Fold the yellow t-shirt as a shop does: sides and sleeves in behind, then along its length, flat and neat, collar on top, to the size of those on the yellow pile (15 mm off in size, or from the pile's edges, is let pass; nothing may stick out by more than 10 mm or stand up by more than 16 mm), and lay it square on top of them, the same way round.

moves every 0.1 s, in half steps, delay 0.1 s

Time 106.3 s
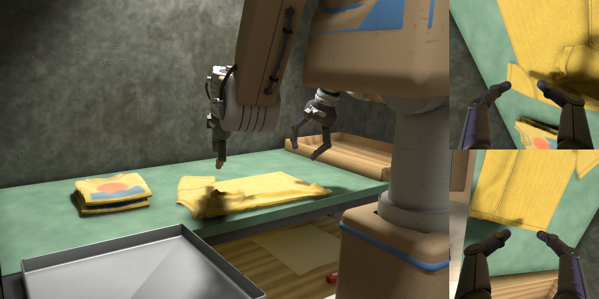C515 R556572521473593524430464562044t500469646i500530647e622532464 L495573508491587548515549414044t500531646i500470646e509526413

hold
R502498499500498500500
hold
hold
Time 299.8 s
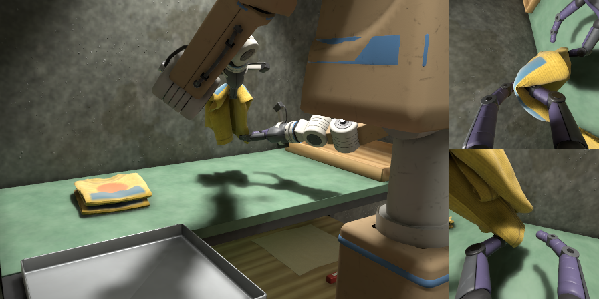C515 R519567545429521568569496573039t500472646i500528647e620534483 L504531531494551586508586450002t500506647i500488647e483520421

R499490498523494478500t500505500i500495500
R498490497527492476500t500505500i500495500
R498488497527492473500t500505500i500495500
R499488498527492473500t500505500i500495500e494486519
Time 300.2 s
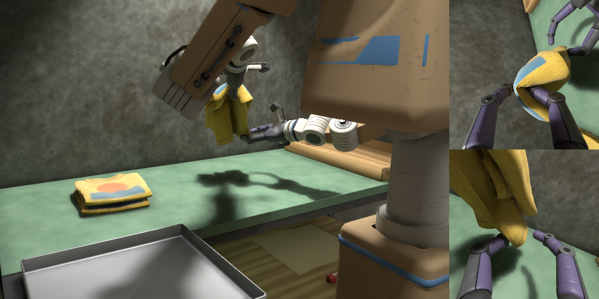C515 R519566545430520568563473573028t500478646i500522647e619532485 L504531531494551586508586450002t500506647i500488647e483520421

R499490498525494477500t500505500i500495500e494486519
R499490498520494480500t500505500i500495500e494490512
R498492497515496484500t500505500i500495500e495492506
R500494497510498490500t500505500i500495500
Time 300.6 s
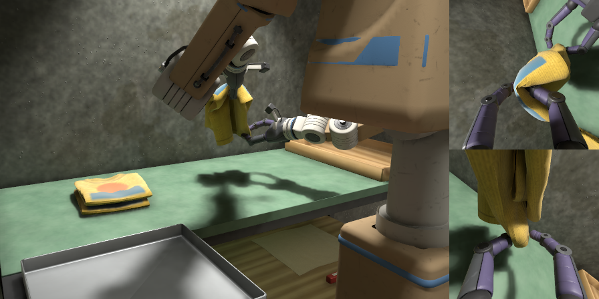C515 R518565545430520568552449569016t500484646i500517647e619530488 L504531531494551586508586450002t500506647i500488647e483520421

Rt500505500i500495500
R502494499t500505500i500495500
Rt500505500i500495500
Rt500505500i500494500
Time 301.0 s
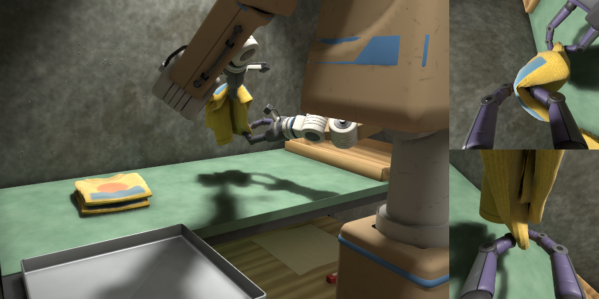C515 R518564545430520569549444567005t500490646i500511647e619530489 L504531531494551586508586450002t500506647i500488647e483520421

Rt500506499i500493499
Rt500507499i500492499
Rt500504498i500493497
Rt500509496i500486494
Rt500514493i500479490
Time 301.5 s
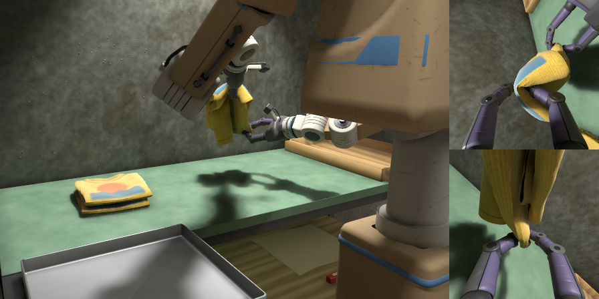C515 R518564545430520569549444567001t500492647i500510648e619530489 L504531531494551586508586450002t500506647i500488647e483520421

Rt500515493i500478490
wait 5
R502498499502498499500 L500498497
L499500496
R502496503502496496500 L501502494
R502496506502494496500 L501502494
R501496509504492495500 L500504493
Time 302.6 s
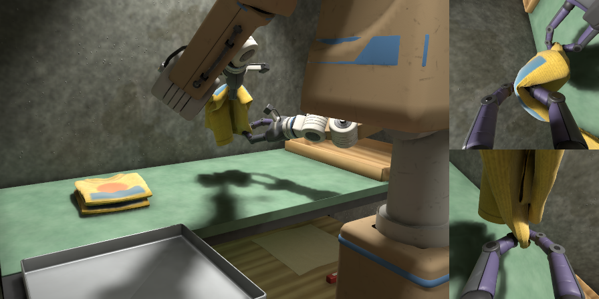C515 R518564545429521568547443567001t500492647i500510648e619529489 L504532530495551586508586450002t500506647i500488647e483520421

R503496510505492494500 L499508491
R501496512504490492500 L497510492
R499494513504488492500 L497508492501500502500
R499492516506488491500 L497508490
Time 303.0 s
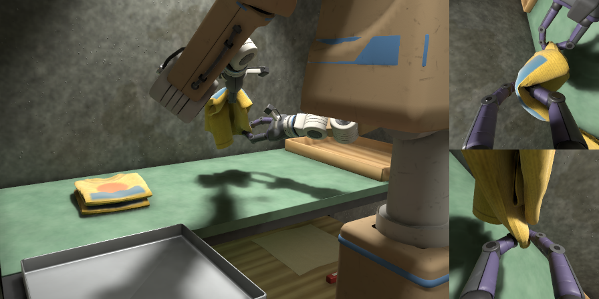C515 R517564547426522564540438568001t500492647i500510648e621527493 L503534529494551586508586450002t500506647i500488647e482521419

R499494516507486490500 L499512488
R498492514506486491500 L497512490
R498490514505486489500 L497512490
R495488516506486488500 L497512490
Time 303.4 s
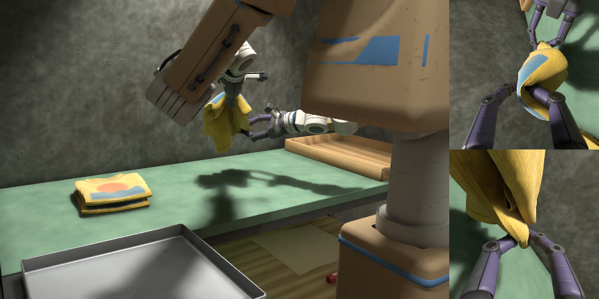C515 R517564551422524558529433568001t500492647i500510648e622524497 L502537528494550586508586450002t500506647i500488647e481522417

R493490515507486490500 L497512490
R492488513506486491500 L496512488
R491486511505486489500 L496512488
R491488509505488489500 L497510490
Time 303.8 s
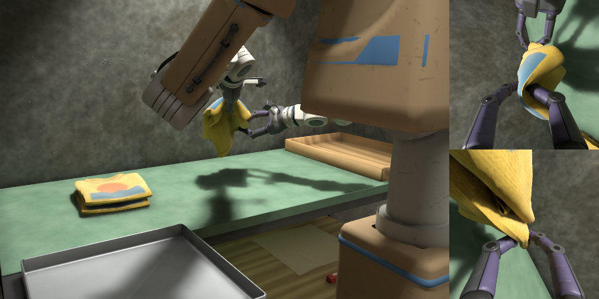C515 R515562554418528551517428567001t500492647i500510648e621519501 L501540526494550586508586450002t500506647i500488647e480523414

R492490506506490491500 L499510491
R491488504504490492500 L499510491
R492488503504490492500 L499508491
R492490503504492495500 L500504493
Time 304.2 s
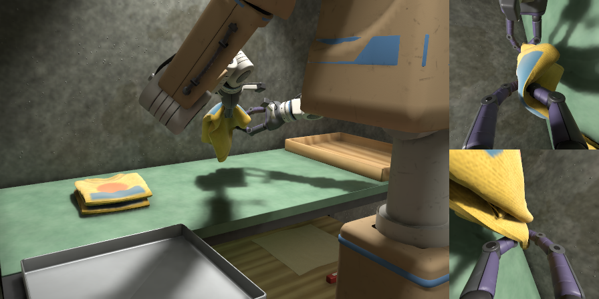C515 R512560556417532545506425566001t500492647i500509648e619515503 L501543524494551586508586450002t500506647i500488647e479524412

R496492501502494496500 L499504496
R497492500502494496500 L499502496
R499494498 L499500496
hold
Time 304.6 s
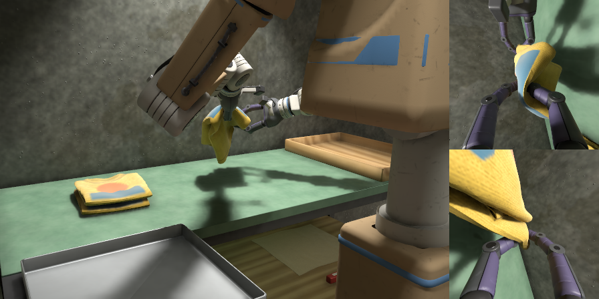C515 R511559557415534541500423564001t500492647i500509648e617513505 L500545523494550586508586450002t500506647i500488647e479525411

hold
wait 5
R500500497 L502500496
R500504497 L502506496
R501510494 L500512497
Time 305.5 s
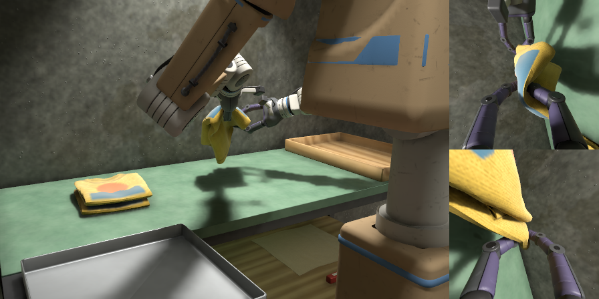C515 R511560557415534541500423564001t500492647i500509648e616512504 L500545523494550586508586450002t500506647i500488647e479525410

R502514496 L502516499
R503518498499500498500 L503520498
R505522496 L502522496
R505522496 L502522496
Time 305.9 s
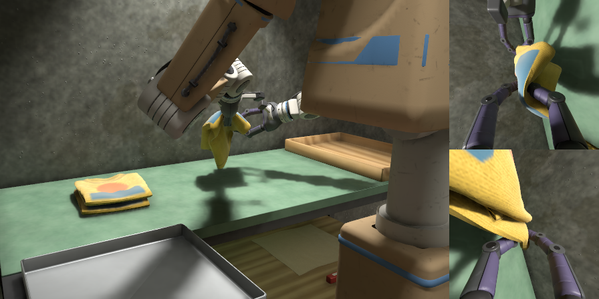C515 R510563557415535540499423564001t500492647i500509648e614514503 L500549523494551586508586450002t500506647i500488647e479526410

R502520496499500498500 L505522496e501500502
R505518496 L505520496
R506514495499502498500 L503516498
R506510495498502497500 L505512496
